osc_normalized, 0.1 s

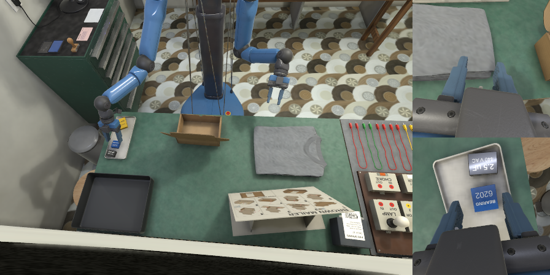R 669 -461 54, 44 -2 -90, -4 -100 0, 61. L 451 373 183, 84 -14 -52, -17 -99 0, 40. Base. Camera 1117 158 1088, -43 -10 -90, -11 99 -6

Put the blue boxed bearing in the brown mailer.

[0.018, 0.001, -0.035, 0.000, 0.000, 0.000, -0.29, 0.000, 0.000, 0.000, 0.000, 0.000, 0.000, 0.14, 0.000, 0.000, 0.000]
